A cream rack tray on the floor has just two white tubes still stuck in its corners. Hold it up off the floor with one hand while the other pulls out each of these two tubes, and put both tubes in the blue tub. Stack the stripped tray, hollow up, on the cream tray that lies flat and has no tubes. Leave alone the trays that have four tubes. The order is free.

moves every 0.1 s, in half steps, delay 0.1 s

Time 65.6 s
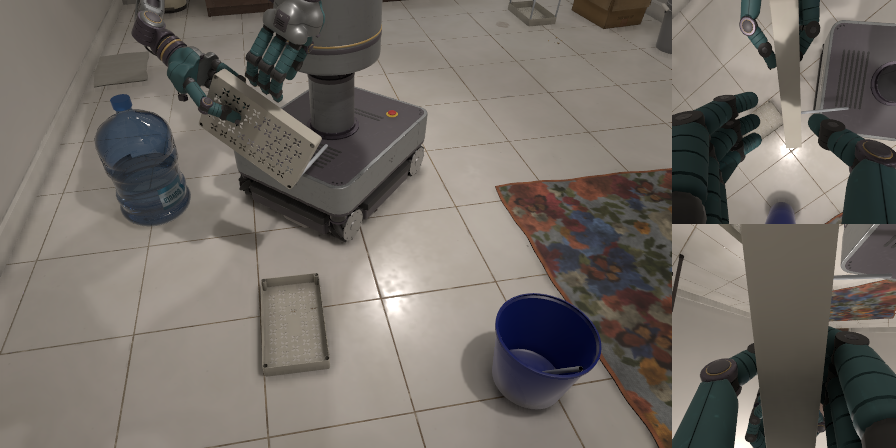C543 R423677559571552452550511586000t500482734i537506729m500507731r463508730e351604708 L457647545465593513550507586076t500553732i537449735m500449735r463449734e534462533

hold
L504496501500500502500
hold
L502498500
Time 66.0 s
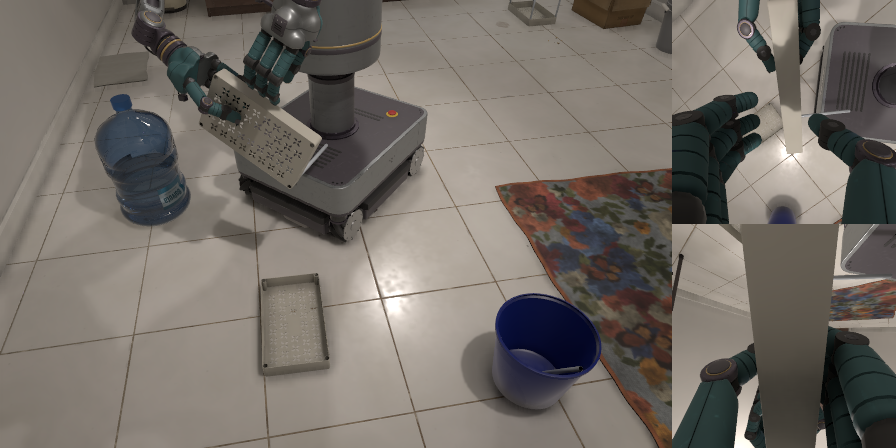C543 R423677559571552452550511586000t500482734i537506729m500507731r463508730e351604708 L456648546464592513550507586076t500553732i537449735m500449735r463449734e531464532

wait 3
L502498502
hold
L502498502
L502498502
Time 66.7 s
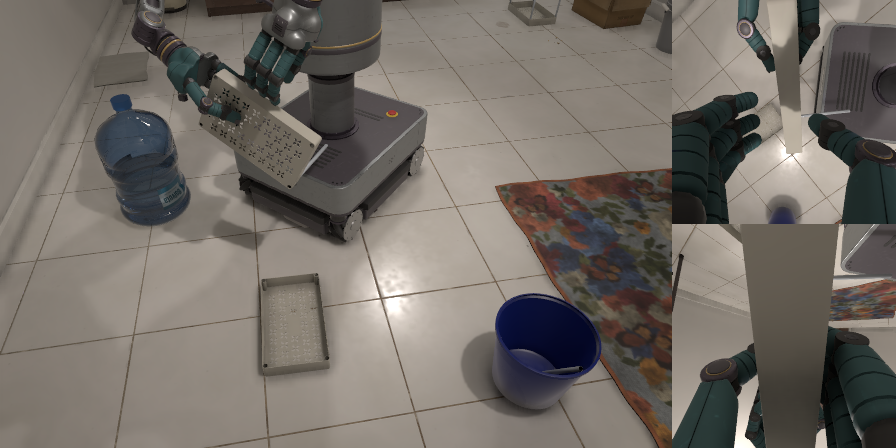C543 R423677559571552452550511586000t500482734i537506729m500507731r463508730e351604708 L457648546464592513550507586076t500553732i537449734m500449735r463449734e531464531

hold
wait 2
L498526512503492505500t500498500i500502500m500503500r500502500
L492556523507486507500t500495500i500505500m500505500r500505500e445552465
L485582530509484507500m500505500e414574456
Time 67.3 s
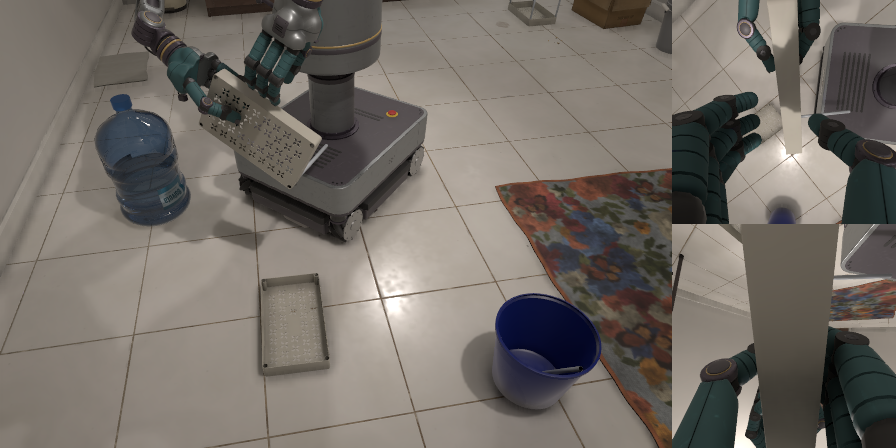C543 R423677559571552452550511586000t500482734i537506729m500507731r463508730e351604708 L456650546463592513548507587075t500553732i537449735m500449735r463449734e530466530

L478586527505488507500t500495500i500505500m500505500r500505500e405584457
L472584522502492502500t500499500i500501500m500501500r500500501e404582465
L472570514t500494499i500503500m500503500r500503500e408570478
L481540507t500498500e434540492
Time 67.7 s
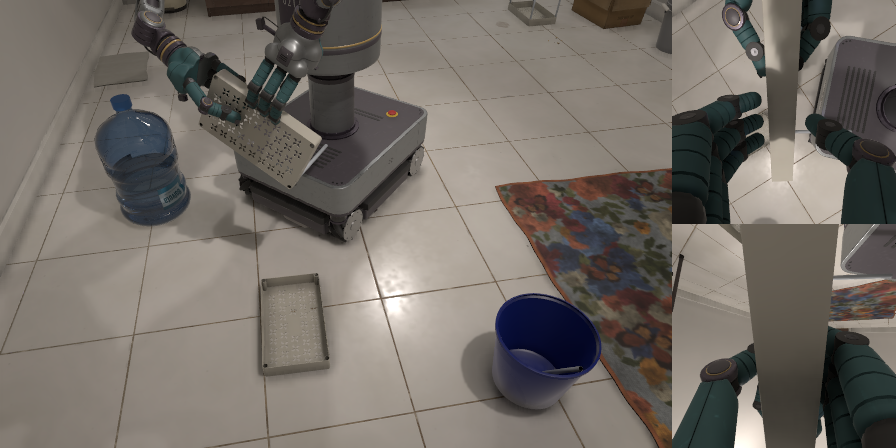C543 R423677559571552452550511586000t500482734i537506729m500507731r463508730e351604708 L451670552457589514540505592065t500549732i537454735m500455735r463454735e510486520

L493512503t500496499m500503499r500503499e464512500
Lt500490498i500505499m500506499r500506499e485498504
Lt500498500i500501500m500501500r500501500
L500498500500500500500t500501501
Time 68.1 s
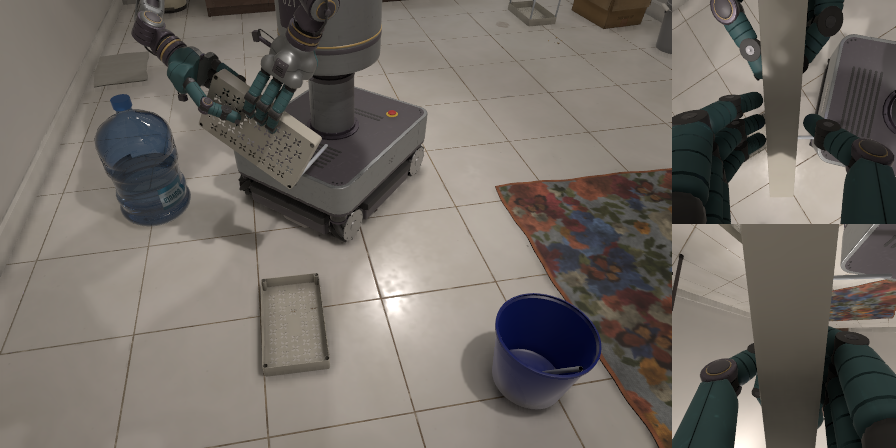C543 R423677559571552452550511586000t500482734i537506729m500507731r463508730e351604708 L449674553457589514540505592058t500544731i537457734m500458734r463457734e506487520

L493510495t500499501i500504500m500504500r500504500e491516495
L479528489t500492501i500510500m500510500r500510500
L472538486t500489500i500511500m500512500r500512500
L472538484t500489500i500511500m500510500r500510500
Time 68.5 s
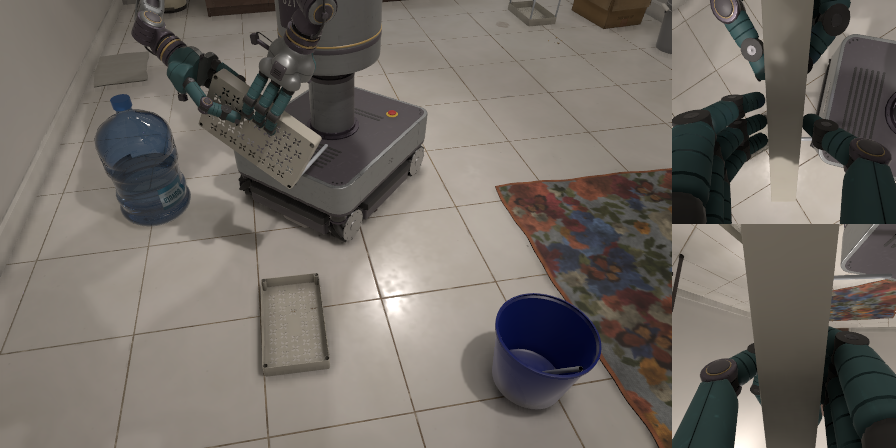C543 R423677559571552452550511586000t500482734i537506729m500507731r463508730e351604708 L447677552457589514540505591050t500541732i537462734m500463734r463462734e504490519

L483522491t500493498i500503499m500503499r500503499
L492506497t500499500i500500501m500501500r500500501
L500496500t500499500i500500501r500500501
Lt500493498i500504499m500504499r500504499
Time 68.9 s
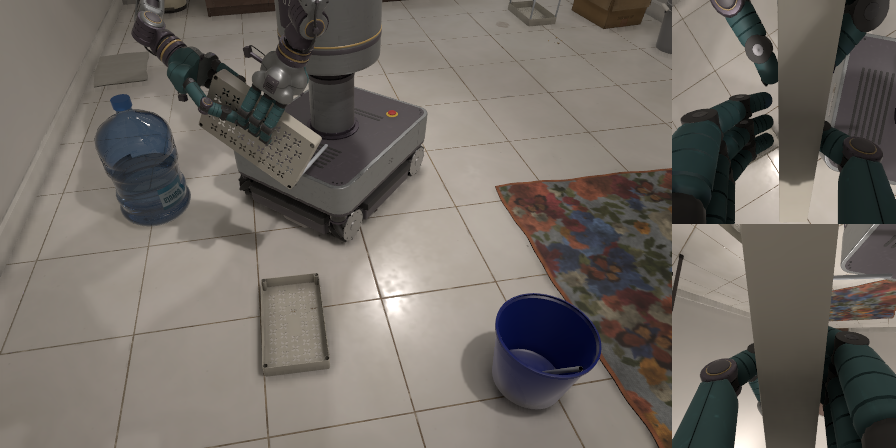C543 R423677559571552452550511586000t500482734i537506729m500507731r463508730e351604708 L443682550458589514540504591032t500531731i537470734m500471734r463470734e502496518

Lt500499501i500503500m500502501r500503500
Lt500488500i500511498m500510498r500511498
Lt500488500i500510498m500510498r500510498
Lt500487499i500511498m500511498r500511498
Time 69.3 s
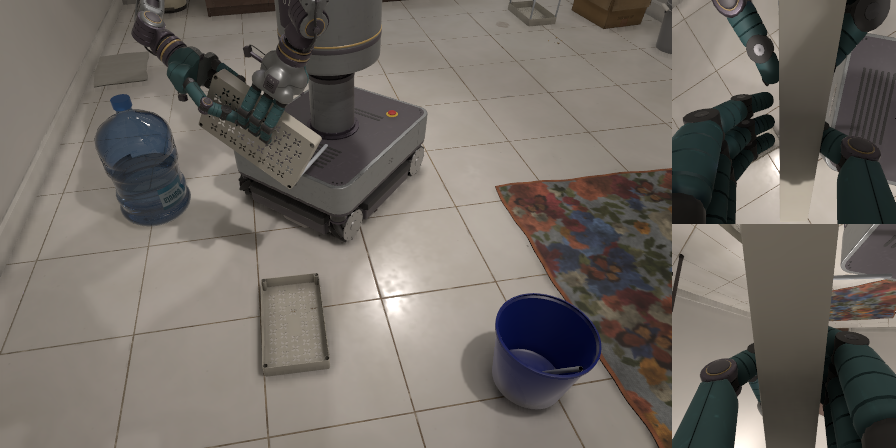C543 R423677559571552452550511586000t500482734i537506729m500507731r463508730e351604708 L443682549457589514540505591025t500528731i537473734m500474734r463473734e501496518

Lt500487498i500510498m500510498r500511498
Rt500509494i500497499m500495496r500494498 Lt500485497i500510498m500510498r500510498
Rt500513492i500495499m500494496r500492498 Lt500485497i500511497m500511497r500511497
Rt500515491i500491498m500493495r500492498 Lt500485496r500512495
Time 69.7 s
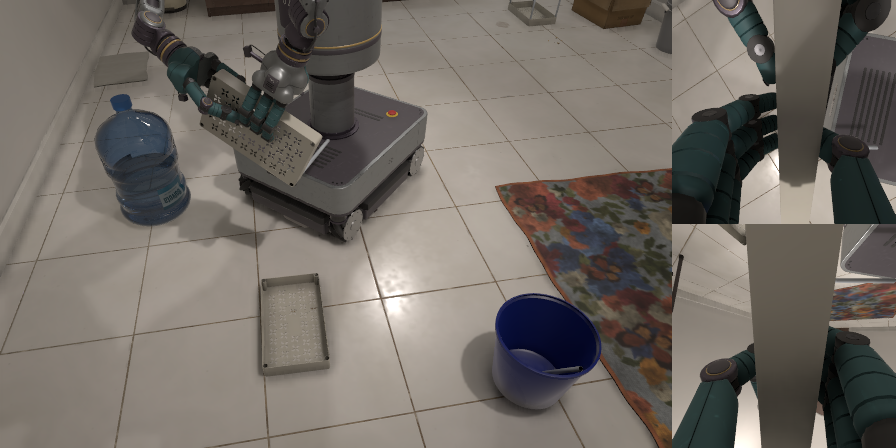C543 R423677559571552452551511586000t500482734i537507730m500507731r463506729e351604708 L443682549457589513540505592000t500513730i537484732m500485732r463486732e501496518

Rt500521489m500490495r500491498 Lt500485495m500508497r500513494
Rt500526487i500490497m500489495 Lt500484494r500514494
Rt500525487i500488495m500488495 Lt500485492
hold
hold
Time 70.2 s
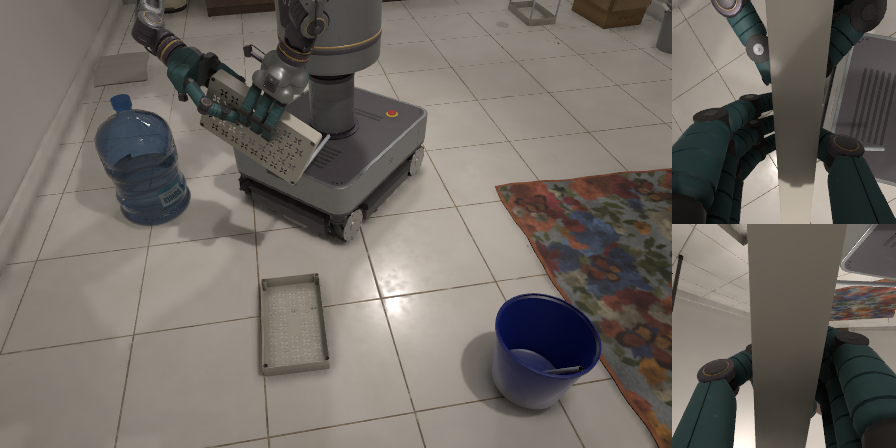C543 R423677559571552452550510586000t500480733i537507730m500505729r463504730e351604708 L443682549457589513540506592000t500511731i537484733m500485733r463487732e501496518

R502496502t500504499i500498499m500499500r500500499
R501496504t500501500i500500501m500501500r500499500
R501496508t500499500i500501500r500501500
R500494510t500499499i500502500m500502500r500501500
R498492514t500499499i500502500m500502500r500502500
